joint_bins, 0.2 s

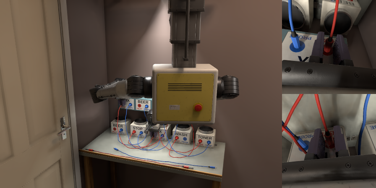R joints 63 -16 -109 47 -116 65 -88, 515 147 54, 20 -7 -98, 30 95 -1, 21. L joints 64 48 -63 75 71 -85 5, 625 394 263, 12 -3 -99, 30 95 1, 21. Torso joints 537. Base. Camera -1231 137 838, 96 6 -26, 6 -100 -1

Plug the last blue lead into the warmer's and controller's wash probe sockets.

129 129 128 132 128 129 131 56 128 129 128 129 128 127 129 56 128 128 128 128
